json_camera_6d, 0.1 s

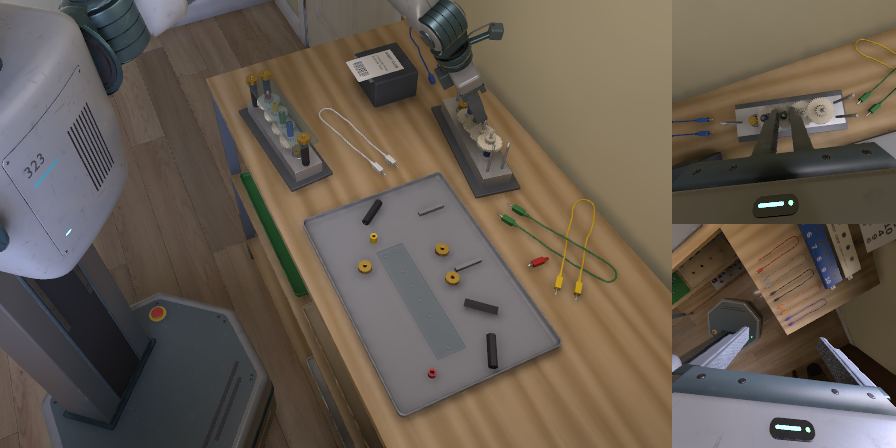R -300 306 480, 2 59 81, -26 78 -57, 128. L 299 -236 1298, 43 45 78, 24 78 -58, 20. Base. Camera 1789, -2 -59 -80
{"right": {"position": [-0.300, 0.306, 0.480], "rotation": [0.965, 0.199, -0.168, -0.260, 0.781, -0.568], "gripper": 0.128}, "left": {"position": [0.299, -0.236, 1.298], "rotation": [0.871, -0.438, -0.220, 0.244, 0.776, -0.581], "gripper": 0.020}, "base": [0.000, 0.000, 0.000]}

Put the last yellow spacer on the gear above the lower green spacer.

{"right": {"position": [-0.301, 0.306, 0.480], "rotation": [0.965, 0.198, -0.169, -0.260, 0.781, -0.569], "gripper": 0.128}, "left": {"position": [0.298, -0.240, 1.293], "rotation": [0.871, -0.438, -0.220, 0.243, 0.776, -0.582], "gripper": 0.028}, "base": [0.000, 0.000, 0.000]}
